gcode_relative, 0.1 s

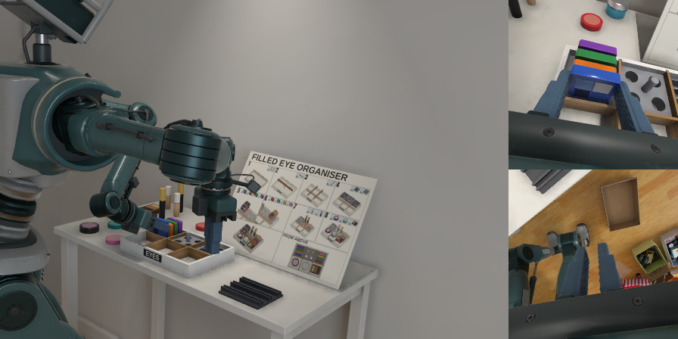R 298 -302 159, 0 0 -100, -5 -100 0, 13. L 367 115 65, 84 28 -47, 31 -95 0, 53. Base. Camera -296 -1292 604, 56 80 -23, 83 -56 7

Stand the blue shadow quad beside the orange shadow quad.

T2 G91 G1 X0.0 Y0.0 Z0.0 A0.0 B0.0 C0.0 S48.1
